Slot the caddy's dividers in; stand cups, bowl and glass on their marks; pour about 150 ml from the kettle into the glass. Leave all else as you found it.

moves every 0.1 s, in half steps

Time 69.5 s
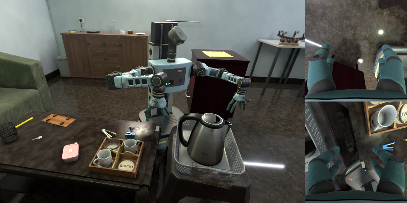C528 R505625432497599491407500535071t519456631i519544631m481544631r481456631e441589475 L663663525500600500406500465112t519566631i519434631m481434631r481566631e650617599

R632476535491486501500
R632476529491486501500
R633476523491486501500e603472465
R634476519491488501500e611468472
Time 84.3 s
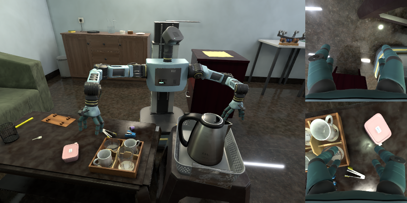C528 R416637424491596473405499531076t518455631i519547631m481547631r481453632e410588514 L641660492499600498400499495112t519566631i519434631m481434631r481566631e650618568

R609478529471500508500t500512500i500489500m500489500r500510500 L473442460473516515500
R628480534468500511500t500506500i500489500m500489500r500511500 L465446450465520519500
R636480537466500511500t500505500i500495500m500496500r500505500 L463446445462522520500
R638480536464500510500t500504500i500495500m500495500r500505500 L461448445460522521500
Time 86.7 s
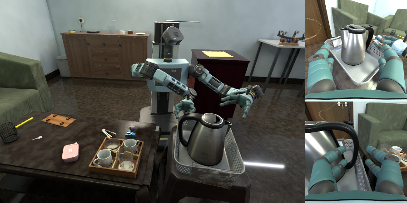C528 R539620434467510406406500533045t518469631i519530631m481531631r481470631e491577491 L603607433419514443442492581112t519566631i519434631m481434631r481566631e638632533

L466460455468516516500
L477474472479510511500
L488486487
hold
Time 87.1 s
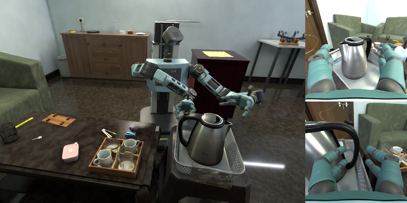C528 R539620434467510406406500533045t518469631i519530631m481531631r481470631e491577491 L598602427414500449449500586112t519566631i519434631m481434631r481566631e632633524

hold
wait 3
R497498501 L497496501
R496500500 L497496503
hold
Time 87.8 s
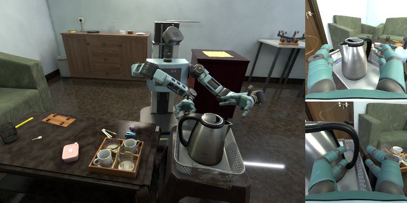C528 R539620434467510406406500533045t518469631i519530631m481531631r481470631e491577491 L598602427414500449449500586112t519566631i519434631m481434631r481566631e632633524

hold
hold
R492500482t500505500i500495500m500495500r500506500
R485502462500502500500
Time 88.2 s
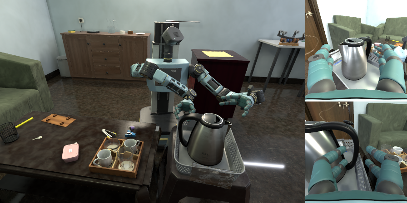C528 R538621432467510406406500533041t518471631i519529631m481529631r481472631e490577491 L598602427414500449449500586112t519566631i519434631m481434631r481566631e632633524

R477506442t500506500i500495500m500495500
R474506434t500503499i500496499m500496499r500504499
R474506439t500507498i500489497m500490497r500510497
R477504448501502498500t500501500i500499500m500498500r500501500
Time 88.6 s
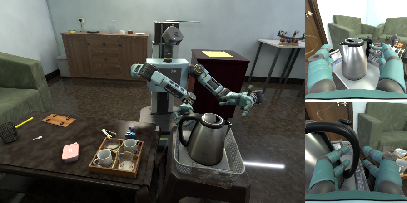C528 R534622422466510407406500534027t518478630i519521630m481522630r481479630e488579490 L598602427414500449449500586112t519566631i519434631m481434631r481566631e632633524

R483502461
R487502472
R492500482
R495500492500498500500
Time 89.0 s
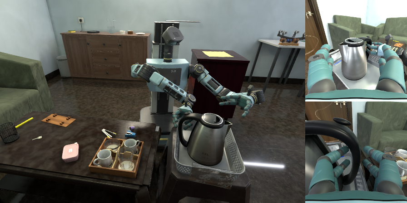C528 R532622417465511407406500535031t518476631i519524631m481523631r481477631e487580489 L598602427414500449449500586112t519566631i519434631m481434631r481566631e632633524

hold
hold
R499498502
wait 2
Rt500505500i500495500m500495500r500505500
hold
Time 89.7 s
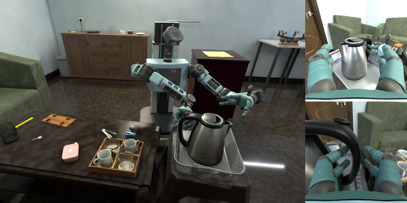C528 R533622416466511407406500534030t518477631i519523631m481523631r481477631e487580489 L598602427414500449449500586112t519566631i519434631m481434631r481566631e632633524

Rt500505500i500495500m500495500r500505500
Rt500505500i500495500m500495500r500505500
Rt500505500i500495500m500495500r500505500
Rt500505500i500495500m500498500r500505500
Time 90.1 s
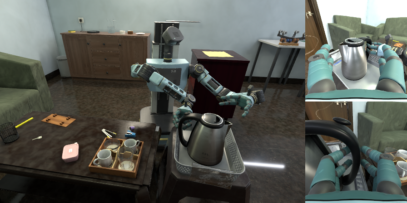C528 R532622417466511407406500534018t518483631i519518631m481518631r481483631e487580489 L598602427414500449449500586112t519566631i519434631m481434631r481566631e632633524

Rt500501500i500499500r500501500
Rt500512495i500481492m500481492r500518492
Rt500523488i500465480m500465480r500534480
Rt500531481i500456468m500456468r500543468
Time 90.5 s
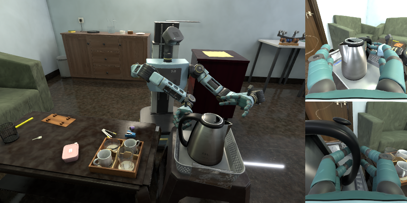C528 R532622416466511407406500534014t518486631i519516631m481516631r481486631e487580489 L598602427414500449449500586112t519566631i519434631m481434631r481566631e632633524

hold
R499494502495500490500t500529482r500541469
R499490502491500479500
R499482502488500470500
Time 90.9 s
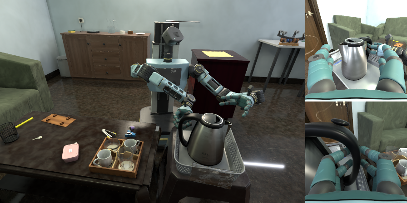C528 R533622416466511406406507534013t517485631i519514631m481516631r481487630e487580489 L598602427414500449449500586112t519566631i519434631m481434631r481566631e632633524

R497468501487500467500
R497432501488500470500t502531482i500461471r500538471
R497396503491498477500
R493368502494498483500i500464473r500534474
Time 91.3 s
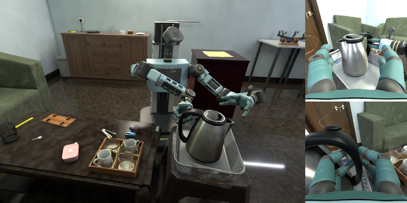C528 R532612416468512406408519533013t515482631i519511630m481520631r481491629e483576489 L598602427414500449449500586112t519566631i519434631m481434631r481566631e632633524

R487352506495498485500
R461366513497502486500
R428388520496506488500
R395426528497510490500t504533481i499464474m499453467r499533475
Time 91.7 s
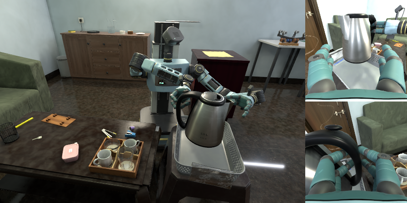C528 R525591418468513406409521534013t516482631i519512630m481520631r481491630e474565492 L598602427414500449449500586112t519566631i519434631m481434631r481566631e632633524

R374458533497516492500
R364480536496518494500
R361490539496520494500
R359492538496520494500
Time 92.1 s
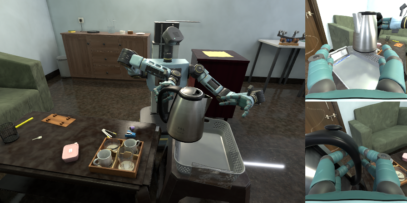C528 R503588424459512410412520543013t516482631i519512630m481520631r481491630e458560496 L598602427414500449449500586112t519566631i519434631m481434631r481566631e632633524

R359492538498520495500i499464474m499453467r499533476e401492535
R359492538500520496500i499465475m499453467r499533476e403496540
R358494540501520498500i499465475m499453467r499533476e404502545
R358496540504522501500i499465475m499453467r499533476e409506547
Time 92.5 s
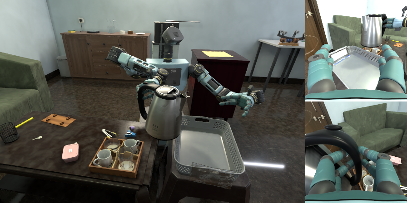C528 R480587430450513415416517552013t516482631i519512630m481520631r481491630e441559502 L598602427414500449449500586112t519566631i519434631m481434631r481566631e632633524

R359498538508524507500i499464475m499453467r498533476
R361500539514526514500i498465475m499453467r498533476
R361500539519528518500i498465475m498453467r498533476
R361502539521528519500i498465475m498453467r498533476
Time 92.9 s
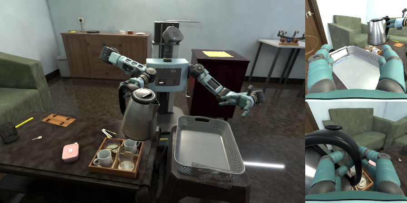C528 R456588435437515424423501564014t516482631i519512630m481520631r481490630e427560511 L598602427414500449449500586112t519566631i519434631m481434631r481566631e632633524

R362502537522528521500i498465475m498453467r498533476
R366504537522526521500i498465475m498453467r498533476e443524553
R376504532524524522500t504534480i498465474m498454466r498534475e448532546
R409504521527518523500i498465474m498454466r498534475e465532525
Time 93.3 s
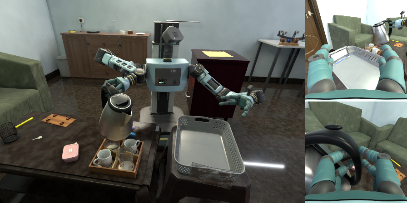C528 R434589441424515436435479573013t516482631i519512630m481519631r481490630e416564520 L598602427414500449449500586112t519566631i519434631m481434631r481566631e632633524

R443506508531512527500i498465475m498454467r498534475
R479504494532506527500i498465475m498454467r498534475
R503502486533502525500i498465475m498455468r498536474
R517496479535500526500i498465475m498455468r498536473
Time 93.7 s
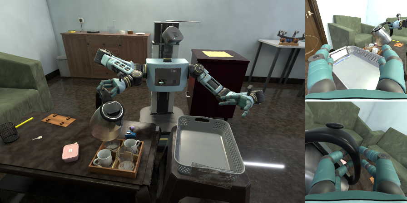C528 R429591440419515443443453568013t517482631i519512630m481517630r481488630e416565520 L598602427414500449449500586112t519566631i519434631m481434631r481566631e632633524

R522492476535500526500i498465475m498455468r498536474
R526488471535500526500i497465475m498456467r498537473
R527486469535498526500i497465475m498457468r498538472
R529486468534498524500i497465476m498457469r498539472
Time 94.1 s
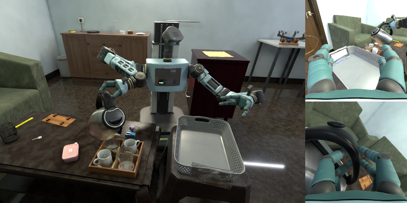C528 R433590434417514446453431554013t518482631i519512630m481516630r481487631e423561514 L598602427414500449449500586112t519566631i519434631m481434631r481566631e632633524

R526488471530498522500i497465475m498457469r498539472
R526494471526500521500i497465475m498458469r497539472
R524496471524500520500i497465475m498458469r498540471
R524498471525500518500i497465475m498459469r498540470
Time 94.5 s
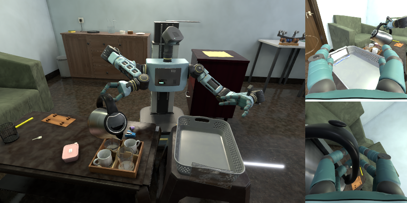C528 R437590429415512448462417541013t518482631i519512630m481515630r481486631e431558509 L598602427414500449449500586112t519566631i519434631m481434631r481566631e632633524

R523498474523498517500i497464475m498459469r498541470
R515498484517498513500i497464475m498459470r498541470
Ri497464475m498459470r498541470
R504494500i497464475m498460470r498541470
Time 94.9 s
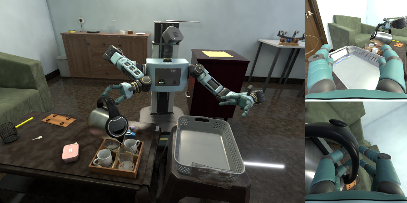C528 R440590426415512449468411533013t519483631i519512630m481514630r481485631e436558506 L598602427414500449449500586112t519566631i519434631m481434631r481566631e632633524

Ri497464475m498460471r498542470
Ri497464475m498460471r498542470
Ri497464475m498460470r498542469
Ri497464475m498460470r498542469
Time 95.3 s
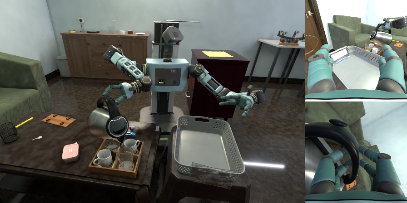C528 R440590426415512449468411533013t519483631i519512630m481514630r481485631e436558506 L598602427414500449449500586112t519566631i519434631m481434631r481566631e632633524

Ri497464475m498460470r498542469
R500492504i497464475m498460470r498542469
Ri498464475m498460471r498542469
R502492505i498464475m498460471r498542469
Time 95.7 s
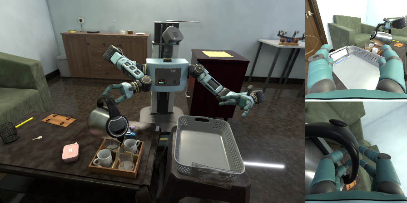C528 R440590426415512449468411533013t519483631i519512630m481514630r481485631e436558506 L598602427414500449449500586112t519566631i519434631m481434631r481566631e632633524

Ri498464475m498460471r498542469
Ri498464476m498460471r498542469
Ri498464476m498460471r498542469
Ri498464476m498460471r498542469
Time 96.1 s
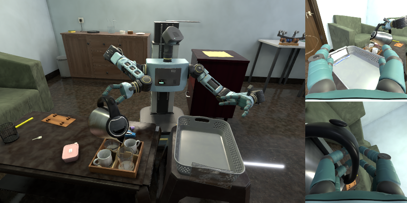C528 R440590426415512449468411533013t519483631i519512630m481514630r481485631e436558506 L598602427414500449449500586112t519566631i519434631m481434631r481566631e632633524

Ri498464476m498460471r498542469
Ri498464476m498460471r498542469
Ri498464476m498460471r498542469
Ri498464476m498460471r498542469
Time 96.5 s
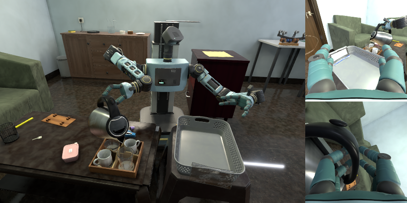C528 R440590426415512449468411533013t519483631i519512630m481514630r481485631e436558506 L598602427414500449449500586112t519566631i519434631m481434631r481566631e632633524

Ri498464476m498460471r498542469
R501496503501500503500i498464476m498460471r498542469
R503500497506500507500i498464476m498460471r498542469
R507506492509500510500i498464475m498460471r498542468
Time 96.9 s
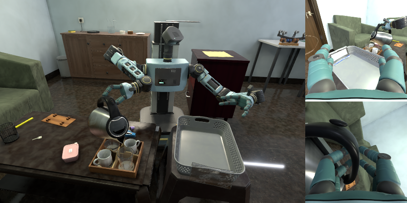C528 R440591426415511449469410532013t519483631i519512630m481514630r481485631e436558506 L598602427414500449449500586112t519566631i519434631m481434631r481566631e632633524

R511512487512500513500i498464475m498460471r498542468
R514514486514500514500i498464475m498460471r498542468
R515516484514500514500i498464475m498460471r498542468
R515510484515500512500i498464475m498460471r498543468
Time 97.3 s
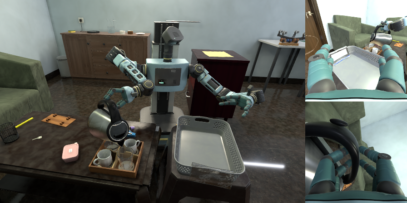C528 R442594423414509450476406525013t519483630i519513630m481514630r481485631e440559502 L598602427414500449449500586112t519566631i519434631m481434631r481566631e632633524

R515502482517500513500i498464475m498460471r498543468
R515492482517500513500i498464476m498461472r498543468
R515486482517500513500t500532481i498463475m498461471r498543468
R517482483517498513500i498463475m498461471r498543468
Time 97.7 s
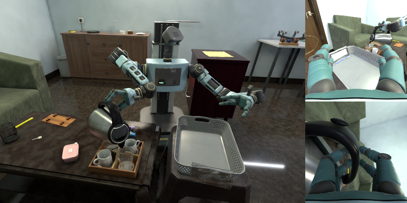C528 R445594419413508451482403517013t519484630i519513630m481514630r481485631e445559500 L598602427414500449449500586112t519566631i519434631m481434631r481566631e632633524

R517480483517498513500i498463475m498461471r498543467
R515482484515498512500t501532481i498463475m498461471r498543467
R510486491510500508500i498463475m498461471r498543467
Ri498463475m498461471r498543467
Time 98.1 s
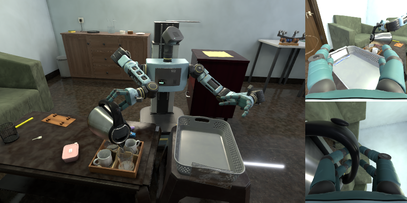C528 R447592417413507451487401510013t519484630i519513630m481514630r481484631e449559498 L598602427414500449449500586112t519566631i519434631m481434631r481566631e632633524

Ri498463475m498461471r498543467
Ri498463475m498461471r498543467
R499494502503500503500i498463475m498461471r498543467
Ri498463475m498461471r498543467
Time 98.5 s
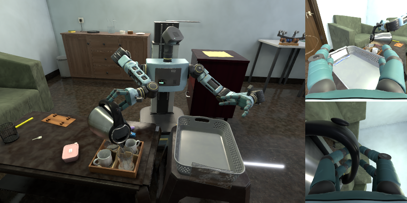C528 R447592417413507451487401510013t519484630i519513630m481514630r481484631e449559498 L598602427414500449449500586112t519566631i519434631m481434631r481566631e632633524

Ri498463475m498461471r498543467
Ri498463475m498461471r498543467
Ri498463475m498461471r498543467
R501494503503500503500i498463475m498461471r498543467
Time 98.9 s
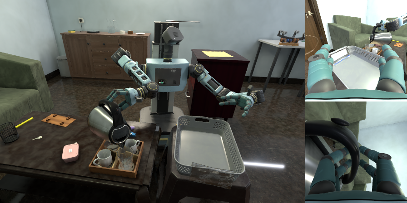C528 R447592416413506451487401510013t519484630i519513630m481513630r481484631e449559498 L598602427414500449449500586112t519566631i519434631m481434631r481566631e632633524

R504492500505500504500i498463475m498461471r498543467
R506488496508500507500i498463475m498461471r498543467
R507488494508500507500i498463475m498461471r498543467
Ri498463475m498461472r498543467
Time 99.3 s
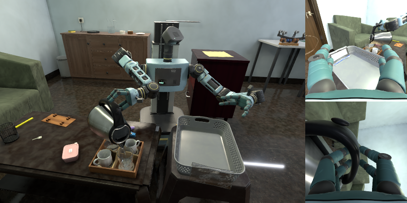C528 R448591415413506451489401507013t519484630i519513630m481513630r481484631e450559498 L598602427414500449449500586112t519566631i519434631m481434631r481566631e632633524

Ri498463475m498461472r498543467
Ri498463475m498461472r498543467
Ri498463475m498461472r498543467
Ri498463475m498461472r498543467
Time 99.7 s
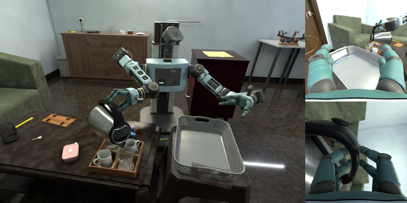C528 R448591415413506451490401507013t519484630i519513630m481513630r481484631e451560498 L598602427414500449449500586112t519566631i519434631m481434631r481566631e632633524

Ri498463475m498461472r498543467
Ri498463475m498461472r499543467
R501494503503500503500i498463475m498461472r499543467
R504492500507500505500i498463475m498461472r499543467
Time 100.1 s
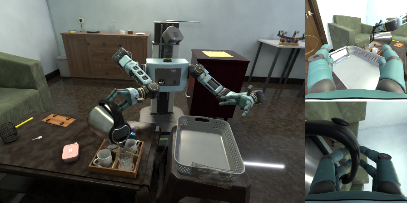C528 R448591415413506451490401507013t519484630i519514630m481513630r481484631e451560498 L598602427414500449449500586112t519566631i519434631m481434631r481566631e632633524

R506490496509500505500i498463475m498461472r499543467
Ri498463475m498461472r499544467
Ri498462475m499461472r499544467
Ri498462475m499461472r499544467
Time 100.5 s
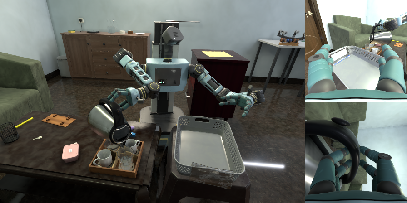C528 R449590414413506451491400504013t519484630i519514630m481513630r481484631e452560497 L598602427414500449449500586112t519566631i519434631m481434631r481566631e632633524

Ri498462475m499461472r499544467
Ri498462474m499461471r499544466
Ri499462474m499461471r499544466
Ri499462474m499461471r499544466
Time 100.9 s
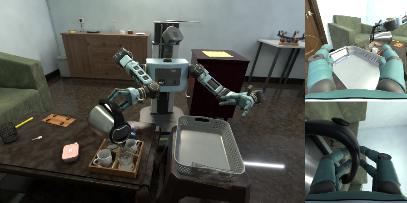C528 R449590414413506451491400504013t519484630i519514630m481514630r481484631e452560497 L598602427414500449449500586112t519566631i519434631m481434631r481566631e632633524

Ri499462474m499461471r499544466
Ri499462474m499461471r499544466
Ri499462474m499461471r499544466
Ri499462474m499461471r499544466
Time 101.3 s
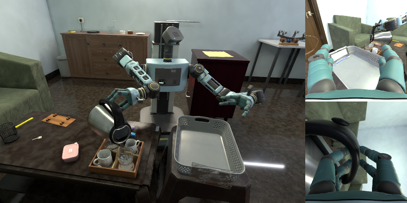C528 R449590414413506451491400504013t519484630i519514630m481514630r481484631e452560497 L598602427414500449449500586112t519566631i519434631m481434631r481566631e632633524

Ri499462474m499461471r499544466
Ri499462474m499461471r499544466
Ri499462474m499461471r499544466
Ri499462474m499461471r499544466
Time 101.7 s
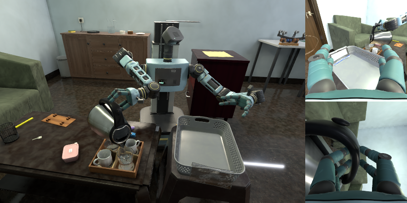C528 R449590414413506451491400504013t519484630i519514630m481514630r481484631e452560497 L598602427414500449449500586112t519566631i519434631m481434631r481566631e632633524

Rt500531482i499462474m499461471r499544466
Ri499462474m499461471r499544466
Ri499462474m499461471r499544466
Ri499462475m499461471r499544466
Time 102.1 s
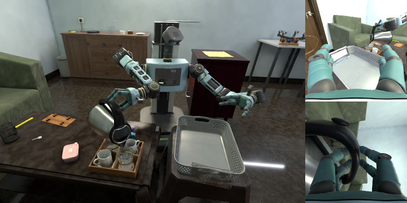C528 R449590414413506451491400504013t519484630i519514630m481514630r481484631e452560497 L598602427414500449449500586112t519566631i519434631m481434631r481566631e632633524

hold
hold
hold
hold
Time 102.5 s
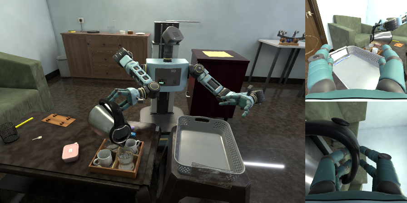C528 R449590414413506451491400504013t519484630i519514630m481514630r481484631e452560497 L598602427414500449449500586112t519566631i519434631m481434631r481566631e632633524

hold
hold
R492502514494500498500
R483508528486500491500
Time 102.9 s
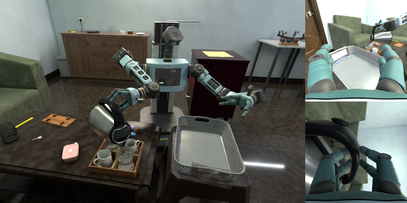C528 R448591415413506451490401506013t519484630i519514630m481514630r481484631e451560497 L598602427414500449449500586112t519566631i519434631m481434631r481566631e632633524

R475514538478500485500
R471516542475500482500
R472516541477500483500
R476512536480502486500
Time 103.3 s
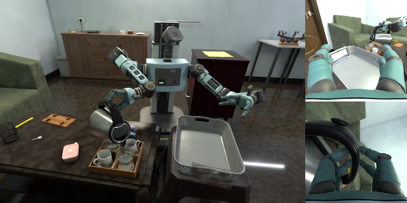C528 R444594421414508449479404520013t518484630i519514630m481514630r481485631e444559500 L598602427414500449449500586112t519566631i519434631m481434631r481566631e632633524

R484506524486502491500
R492500514
hold
hold
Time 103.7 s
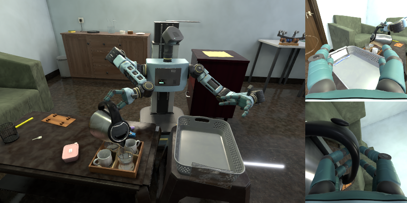C528 R442595423414509450476406525013t518484630i519514630m481514630r481485630e441559502 L598602427414500449449500586112t519566631i519434631m481434631r481566631e632633524

hold
R499494502500500500500
hold
R499494504498500499500
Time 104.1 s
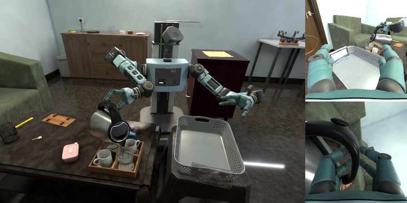C528 R442595423414509450475406525013t518484630i519514630m481514630r481485631e441559502 L598602427414500449449500586112t519566631i519434631m481434631r481566631e632633524

R492486514490500494500
R483476528480500486500
R474468539470500478500
R470468546465500474500
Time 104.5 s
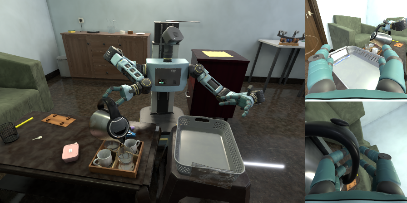C528 R439593428415511448467413536013t518484630i519513630m481514631r481485630e436559505 L598602427414500449449500586112t519566631i519434631m481434631r481566631e632633524

R468472545461502472500
R468478544461502472500
R471486542461502472500i499463475m499459470r499542467
R474494541459502472500
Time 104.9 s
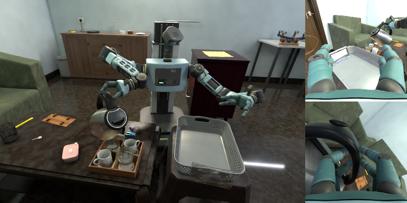C528 R434590434417513446454429553013t518484630i519513630m481515631r481486630e426560512 L598602427414500449449500586112t519566631i519434631m481434631r481566631e632633524

R475498538459502472500
R476500534459502472500
R480496531459502472500i499463475m499458468r499541468
R483492528458500471500
